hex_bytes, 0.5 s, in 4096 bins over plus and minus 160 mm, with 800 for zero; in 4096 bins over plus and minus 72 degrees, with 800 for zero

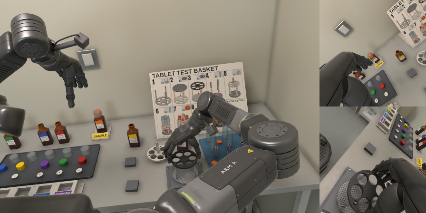R 16 626 680, 2 100 0, -100 2 -3, 89, tips 15 -4 124, 21 99 124, 4 99 125, -12 94 122, -28 95 107. L -272 314 643, 0 100 0, -2 0 -100, 96, tips 15 12 123, 21 -106 124, 4 -106 125, -13 -107 122, -28 -104 102. Base. Camera 721, -6 51 86, 99 11 0

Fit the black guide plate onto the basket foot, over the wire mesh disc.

80080285C8008008003A6800800800800800800800800800800800800800800800800800800800800800000800800800800800800800800800800800800800800800800800800
